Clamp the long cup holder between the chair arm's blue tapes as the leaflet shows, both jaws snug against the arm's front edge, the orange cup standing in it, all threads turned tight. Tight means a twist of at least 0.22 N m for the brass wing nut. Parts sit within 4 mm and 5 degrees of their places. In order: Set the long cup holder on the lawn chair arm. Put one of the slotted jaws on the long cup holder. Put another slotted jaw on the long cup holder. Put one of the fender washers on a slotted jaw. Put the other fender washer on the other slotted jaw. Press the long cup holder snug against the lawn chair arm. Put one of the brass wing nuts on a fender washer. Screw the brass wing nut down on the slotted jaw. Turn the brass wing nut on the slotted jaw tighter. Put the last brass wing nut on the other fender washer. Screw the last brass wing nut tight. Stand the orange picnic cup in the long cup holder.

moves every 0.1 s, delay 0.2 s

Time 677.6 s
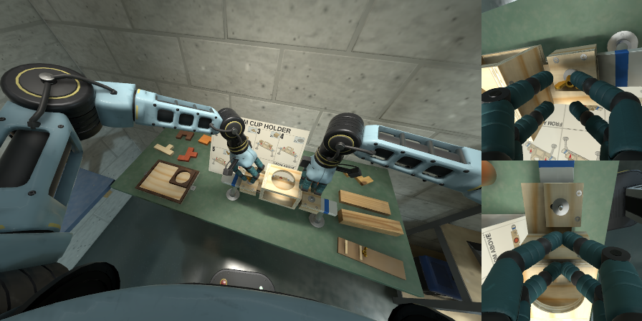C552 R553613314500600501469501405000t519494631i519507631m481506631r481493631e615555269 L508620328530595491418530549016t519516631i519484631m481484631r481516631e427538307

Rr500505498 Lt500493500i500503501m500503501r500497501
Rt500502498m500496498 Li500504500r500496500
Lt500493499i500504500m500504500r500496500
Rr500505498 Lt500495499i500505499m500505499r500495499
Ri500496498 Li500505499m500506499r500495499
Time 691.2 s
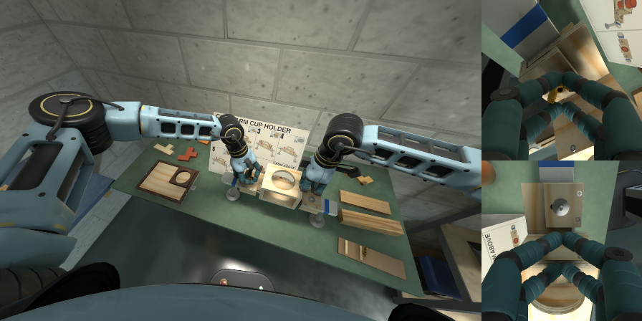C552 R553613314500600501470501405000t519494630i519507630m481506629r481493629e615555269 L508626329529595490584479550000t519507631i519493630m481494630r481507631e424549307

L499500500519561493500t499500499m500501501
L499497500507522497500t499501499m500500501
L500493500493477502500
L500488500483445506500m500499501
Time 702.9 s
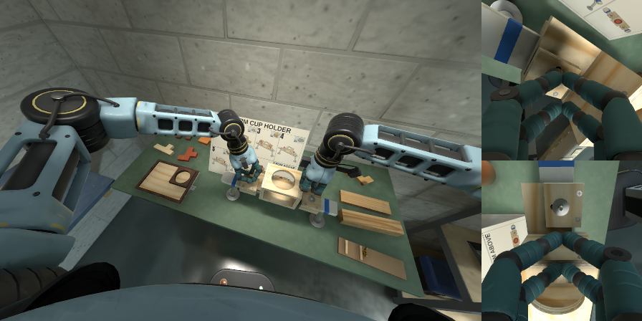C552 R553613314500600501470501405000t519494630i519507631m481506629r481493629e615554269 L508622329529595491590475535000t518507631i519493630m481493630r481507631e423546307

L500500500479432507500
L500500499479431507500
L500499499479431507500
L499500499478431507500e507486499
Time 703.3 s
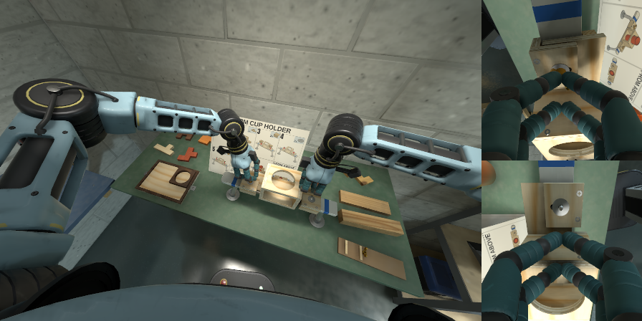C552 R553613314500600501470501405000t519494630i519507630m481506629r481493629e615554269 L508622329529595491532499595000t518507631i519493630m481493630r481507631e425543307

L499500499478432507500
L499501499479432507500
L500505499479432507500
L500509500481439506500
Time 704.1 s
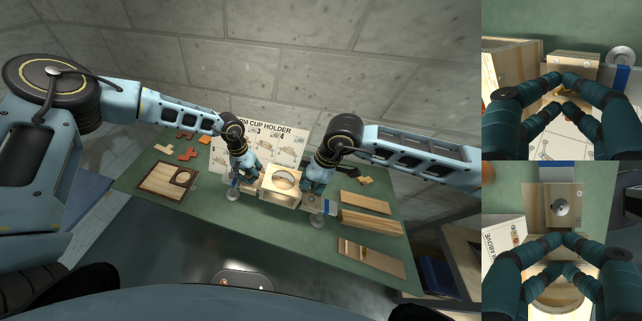C552 R553613314500600501470501405000t519494630i519507630m481506629r481493629e615554269 L508624329530595491409531527000t518507631i519493630m481493630r481507631e430535307

L499502500522569493500t501501499
L500501500521569493500
L500500500521569493500t501501499m500502499e496513501
L500500499521569493500
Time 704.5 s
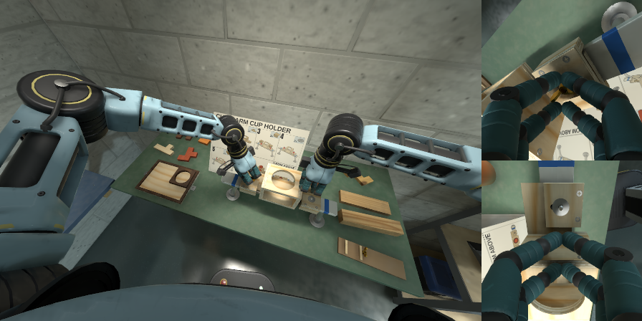C552 R553613314500600501469501405000t519494630i519507630m481506629r481493629e615554269 L508626329529595491454523586000t518506630i519492630m481493630r481507631e427541307

L500500499522569492500t499501500
L500500499522569493500t498500502m500501500
L500500500521569493500t497499502
L500500499521569493500t497498502e498508500
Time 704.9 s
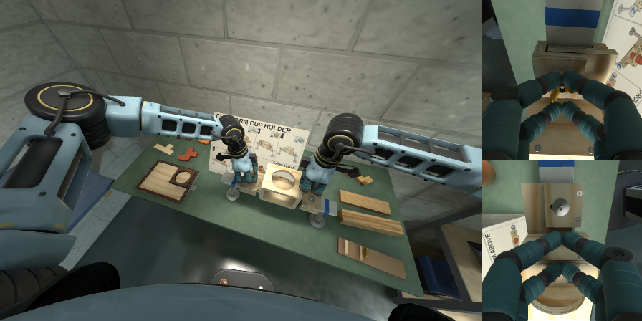C552 R553613314500600501469501405000t519494630i519507630m481506629r481493629e615554269 L508627329529595490537498593000t520508630i519493630m481494630r481508631e426545308

L500500499521569492500t497497501
L500500499521569492500t499498500
L500500499522568493500t501498498
L499499499519561493500t503499496
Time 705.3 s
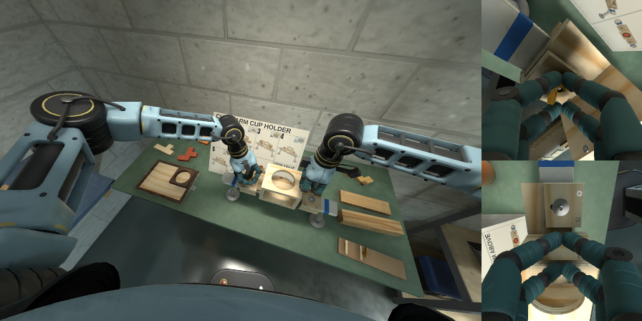C552 R553613314500600501470500405000t519494630i519507630m481506629r481493629e615554269 L508627329529595490592475530000t517506632i519492630m481493630r481508631e424549307

L499495499507521498500t503500496
L499491500493477502500t501501498m500500499e501491500
Re498505502 L500487500483445505500t500500501
L500486500480434507500
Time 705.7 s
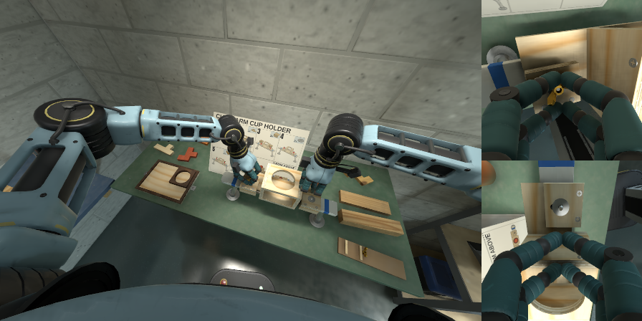C552 R553613314500600501470501405000t519494630i519507630m481506629r481493629e615554269 L508626329529595490587469461000t519506630i519492630m481494630r481508631e423551307

L499490499479431507500m500501500
L499495499479431507500
L499499499478431507500
L500500499478431507500m500501500
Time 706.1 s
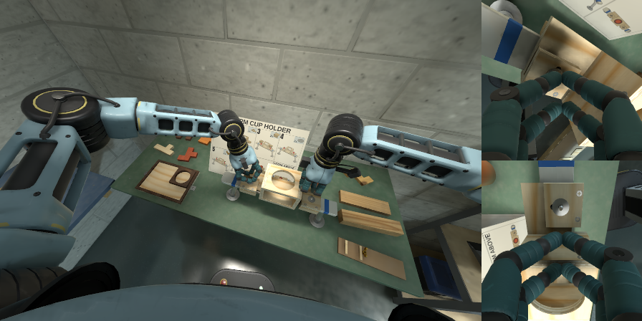C552 R553614314500600501470500405000t519494630i519507630m481506629r481493629e615555269 L508622329529595491590475535000t519507631i519492630m481493630r481507631e423546307

L500500500478431507500e507488500
L500500499479432507500
Ri500496499 L500499500479432507500
L500499499479432507500
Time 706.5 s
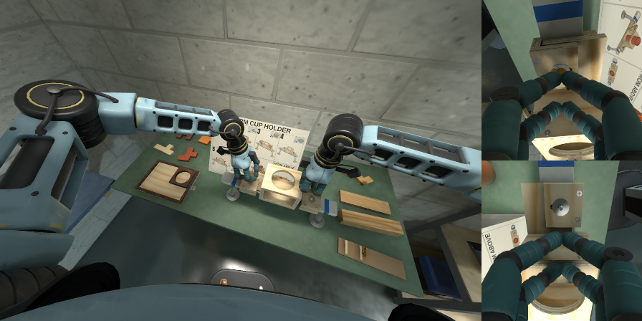C552 R553613314500600501470500405000t519494630i519507630m481506629r481493629e615555269 L508622329530595491532500595000t519507631i519492630m481493630r481507631e425543307

L499500499478431507500
L499501499478431507500
L499505500478431507500e512486499
L500509500480436507500e515489500
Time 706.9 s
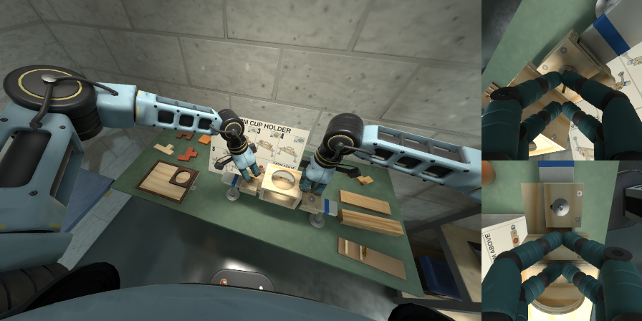C552 R553613314500600501470500405000t519494630i519507630m481506629r481493629e615555269 L508622329530595491450524583000t519507631i519492630m481493630r481507631e427538307

L500508500486455505500
hold
hold
L499500499500499500500
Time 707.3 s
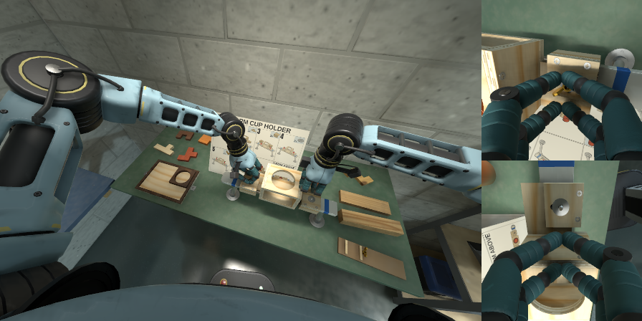C552 R553613314500600501470500405000t519494630i519507631m481506629r481493629e615555269 L508624329529595490407531518000t519507631i519492630m481493630r481507631e431534306

hold
Rm500499500
Rm500499500 L499500499501504500500
Rm500499500 L499504499507524498500
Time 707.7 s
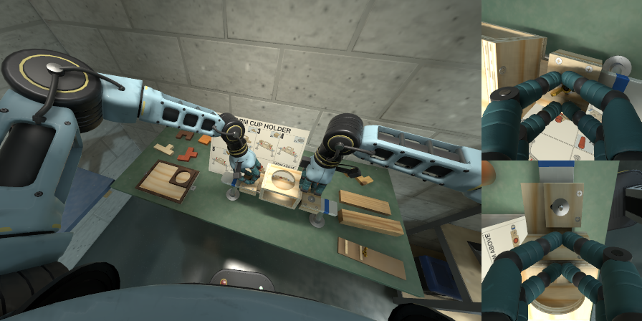C552 R553613314500600501470500405000t519494630i519507631m481506629r481493629e615555269 L508624329529595491405530512000t519507631i519492630m481493630r481507631e431533306

Rm500499500 L499507499514546495500
Rm500499500 L499507500519562493500
Rm500499500 L500504500521567493500
Rm500499500 L500502499522569493500t499500500
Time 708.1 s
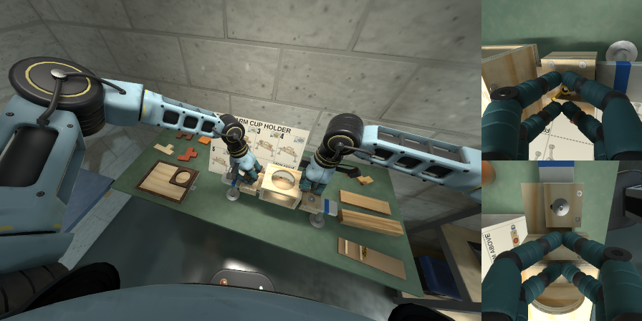C552 R553613314500600501470500405000t519494630i519507631m481506629r481493629e615555269 L507626329529595490417530546000t519507631i519492630m481493630r481507631e430536307

Rm500499500 L500501499522569493500t499501500
Rm500499500 L500500499521569493500t498501500
Rm500499500 L500500499521569493500m500501499
Rm500499500 L500500499521569492500e495511500
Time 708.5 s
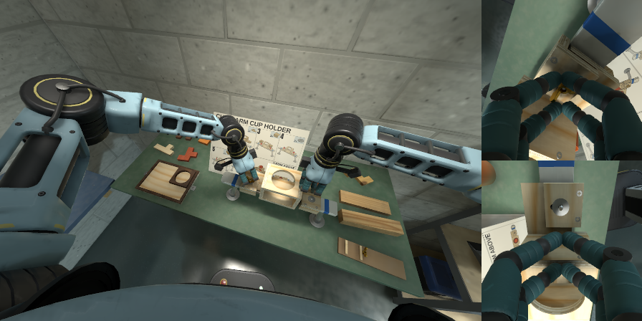C552 R553613314500600501469501405000t519494630i519507631m481506629r481493629e615555269 L507626329529595491484514598000t519507631i519492630m481493630r481508631e427542307

Ri500497498m500499500 L500500499521569492500m500501500
Rm500499500 L500500499521568492500t501499499
Rm500499500 L500500500522568493500
Ri500497499m500499500 L500500499522569493500t502499500
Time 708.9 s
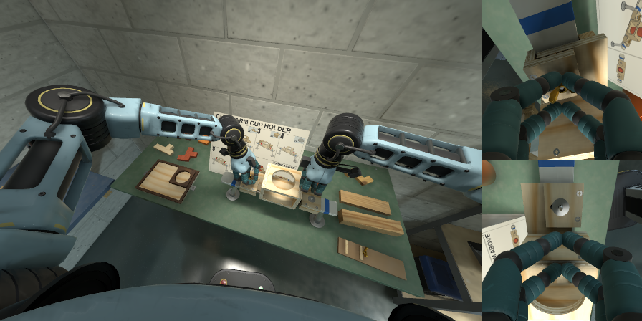C552 R553613314500600501469501405000t519494630i519507630m481506629r481493629e615555269 L507626329529595490564488576000t518507631i519492630m481493630r481508631e425546307

Rm500499500 L500500499522569493500e498508500
Rm500500501 L500500499521569493500
Rm500500501 L500499500519561493500t499500501m500500499
Rm500500501 L499496500507521497500t498500501
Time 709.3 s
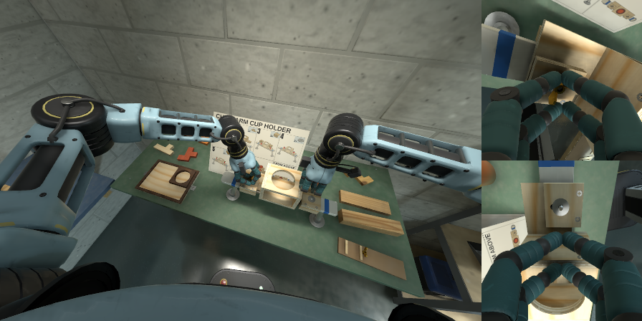C552 R553613314500600501469501405000t519494630i519507630m481506629r481493629e615555269 L508627329529595491596471497000t520506630i519492630m481494630r481508631e424550307

Rm500501500 L500492500493476502500t497501501e501492500
Rm500501500 L500488500483445506500t499500499m500501499
Rm500501500 L500486499479434507500m500501500
Rm500499500 L499490499479432507500
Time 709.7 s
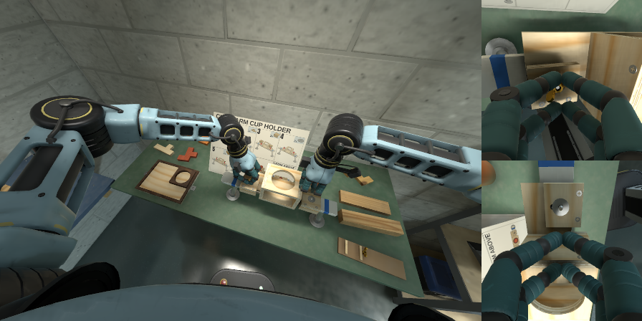C552 R553613314500600501469500405000t519494630i519507630m481506629r481493629e615555269 L508625329530595491593469481000t518507631i519492630m481493630r481508631e423550307

Rm500499500 L499495499479431507500
L499498499479431507500e505488500
L500499499478431507500
L500499500479432507500
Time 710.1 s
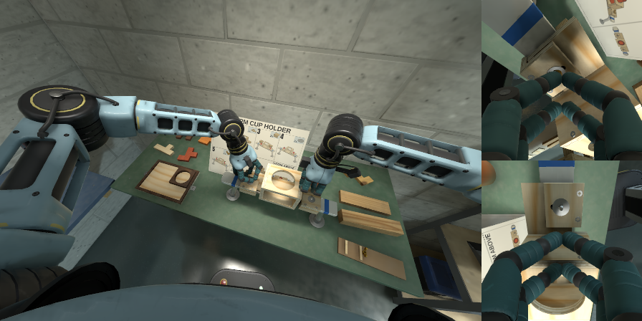C552 R553614314500600501469501405000t519494630i519507630m481507629r481493629e615555269 L508622329529595491575483564000t518507630i519493630m481493630r481507631e424546307

L500500500479432507500
L499500499479431507500
L499500499479431507500e508486499
Ri500496498 L499500499478431507500t501499500
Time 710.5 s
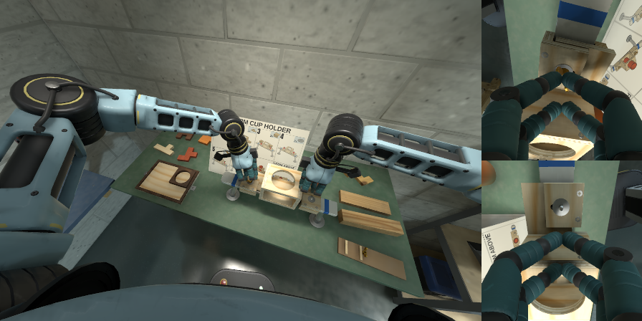C552 R553613314500600501469501405000t519494630i519507630m481507629r481493629e615555269 L508622329529595491501509600000t518507630i519493630m481493630r481507631e425541307

L500500499478432507500
L500504499478432507500
Ri500496499 L499510499481439506500
L499513500494478502500
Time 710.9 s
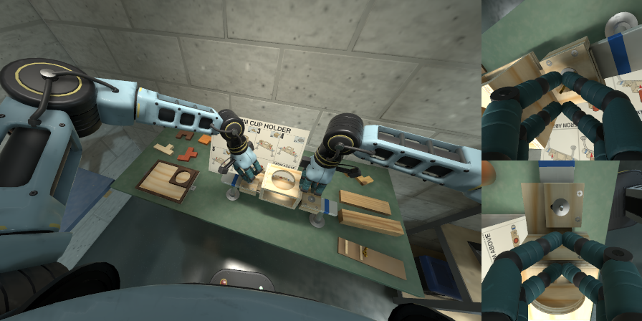C552 R553613314500600501469501405000t519494630i519507630m481507629r481493629e615555269 L508622329530595490426529561000t519507631i519493630m481493630r481507631e428536306

L499512500508523498500
L499508499517556495500
L499504499520567493500
L499502499521569493500t499501500
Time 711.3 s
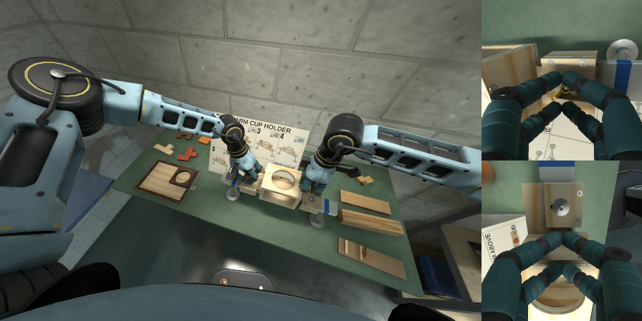C552 R553613314500600501469501405000t519494630i519507631m481507629r481493629e615555269 L508626329529595491417530547000t519506630i519493630m481493630r481507631e430536307

L500501500522569492500m500502500e494513501
L500501499522569493500t498501500
L500500500522569493500m500502500
L500500499521569493500t499500501m500501500
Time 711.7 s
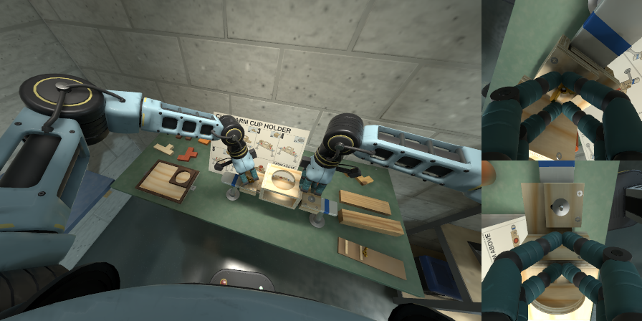C552 R553613314500600501469501405000t519494630i519507631m481506629r481493629e615555269 L507627329529595490484515598000t518507630i519492630m481493630r481508631e427542307

L500499499521569493500t500499501
L500500499521569493500t501499501
L500500499521568492500t502499500e497509500
Ri500497498 L500500499521568492500m500500499
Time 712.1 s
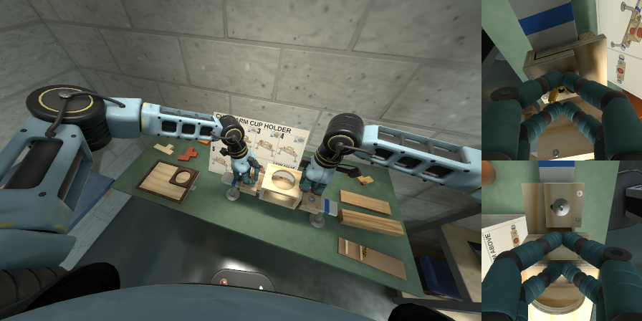C552 R553613314500600501469501405000t519494630i519507631m481507629r481493629e615555269 L507627329529595490564488576000t518507631i519493630m481494631r481508631e425546307

L500500499522569492500t500500499
L499500499522569493500t499501498
L499499500519561494500t498501498
L499496500507521498500t498501498
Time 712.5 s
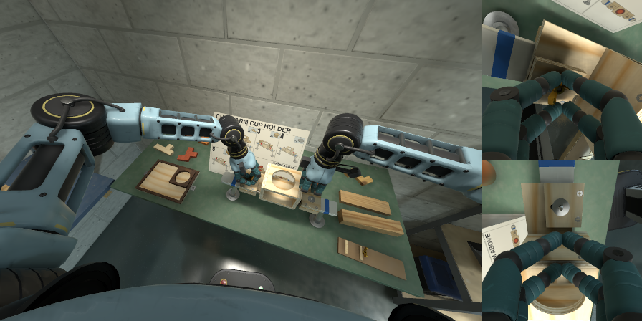C552 R553613314500600501469501405000t519494630i519507630m481507629r481493629e615555269 L508627329529595490595470498000t519506631i519492630m481494630r481508631e424549307

L500492500493477502500e501493500
L500488499483445505500t500499500m500500501e502486500
L500486499479434506500t501499501
L499490499479431507500m500501500
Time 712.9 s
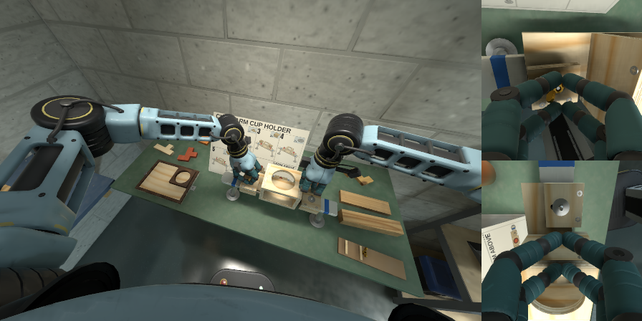C552 R553614314500600501469501405000t519494630i519507630m481507629r481493629e615555269 L508625329529595491593469481000t517508629i519493630m481493630r481508631e423550307

L499494499479431507500t501499501
L500498499479431507500
L500499499478432507500e506488500
L500500499478432507500
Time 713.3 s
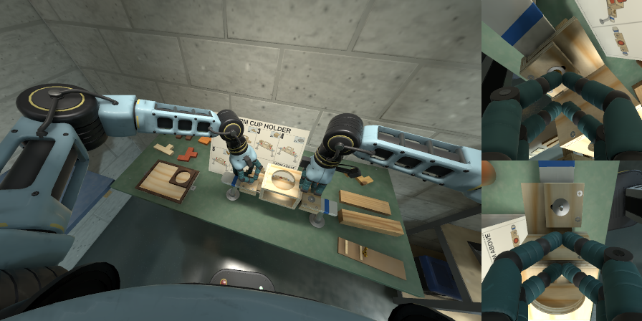C552 R553613314500600501469501405000t519494630i519507630m481507629r481493629e615555269 L507622329530595491575483564000t518507630i519493630m481493630r481508631e424545307

L499500499478432507500
L499500499479431508500
L499500500479431508500
L500500500479431507500
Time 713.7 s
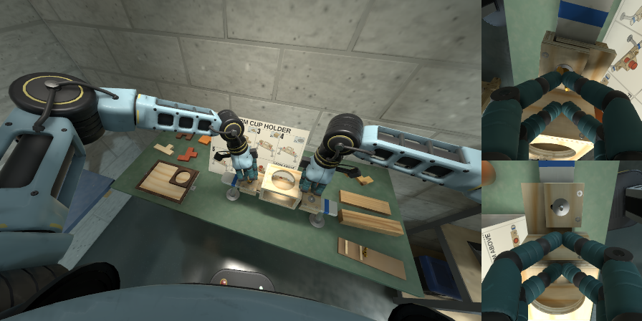C552 R553613314500600501469501405000t519494630i519507630m481507629r481493629e615555269 L508622329530595490501510600000t519507631i519493630m481493630r481508631e425541307

L500500499479432507500e510487499
L499504499479432507500
L499509499480435506500
L499509500486454504500
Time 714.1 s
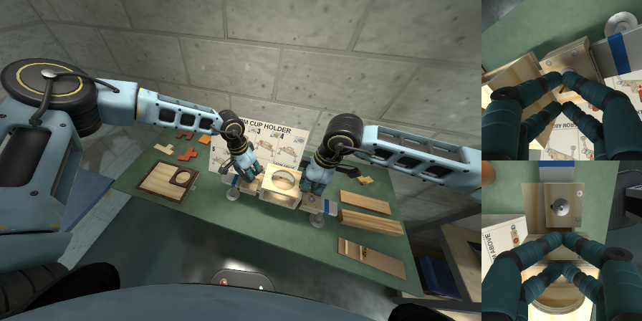C552 R553613314500600501469501405000t519494630i519507630m481507629r481493629e615555269 L508622329529595491426529561000t519507631i519493630m481493630r481508631e428536306

hold
hold
hold
L500499499500500500500
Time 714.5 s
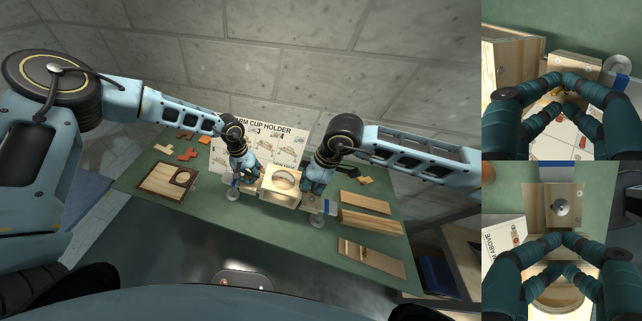C552 R553613314500600501469501405000t519494630i519507630m481507629r481493629e615555269 L507625329530595491406531512000t519507631i519493630m481493630r481508631e431533306

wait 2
R499500498 L499494499
R499497498 L499488499
R499493499 L499484499
R500491499r500502500 L499484498
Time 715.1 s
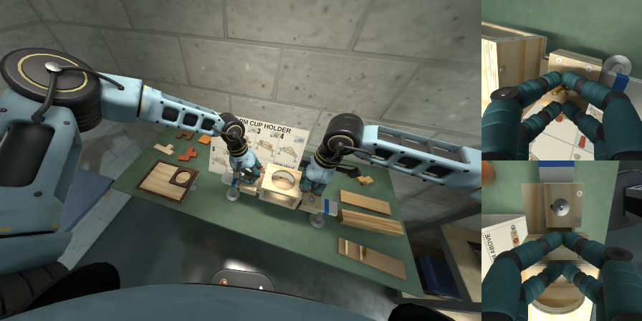C552 R553613313500600500469500405000t519494630i519507630m481507629r481493629e615555269 L508623329530595491405530512000t519507631i519493630m481493630r481508631e431533306

Rm500498500 L499489498
R499496498t500500501i500499501m500505502r500495502
Rr500496502
Rm500504501r500497501
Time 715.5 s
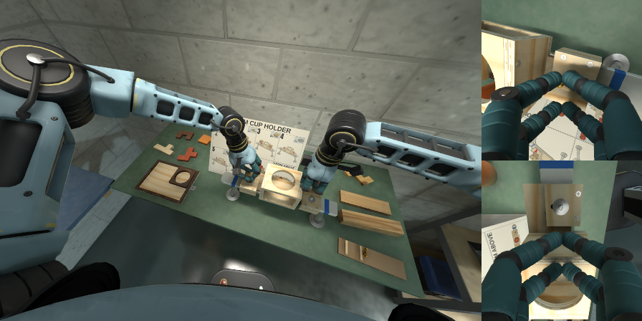C552 R553611313500600500470500405000t519494630i519507630m481507629r481493630e615554269 L507619328529595491405530512000t519507631i519493630m481493630r481508631e430530305

Rm500501501
Ri500498500r500501500
Rt500500499i500500499m500503500r500498500
Rt500512493i500481489m500484491r500517491
R498500499t500524485i500466475m500467477r500533477
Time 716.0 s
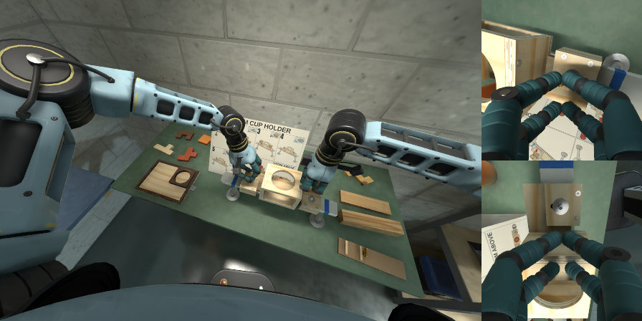C552 R553611313500600500470500405000t519493631i519507632m481511631r481490631e615554269 L507619328529595491405530512000t519507631i519493630m481493630r481508631e430530305

Rt500526482i500463469m500464472r500536471
Rt500519488i500471479m500475483r500524483
Rt500512492i500479486m500484490r500516490
Rt500506497i500488493m500493496r500506496
